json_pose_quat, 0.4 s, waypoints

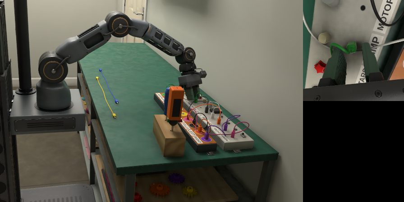R 665 -63 58, 18 -35 -92, -91 -42 -2, 28. Base. Camera 41 -1372 576, 29 89 -36, 96 -28 8
{"arm": {"position": [0.665, -0.063, 0.058], "rotation": [0.102, 0.825, -0.528, 0.177], "gripper": 0.028}, "base": [0.000, 0.000, 0.000]}

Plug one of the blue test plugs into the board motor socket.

{"arm": {"position": [0.633, -0.034, 0.141], "rotation": [0.126, 0.894, -0.385, 0.189]}}
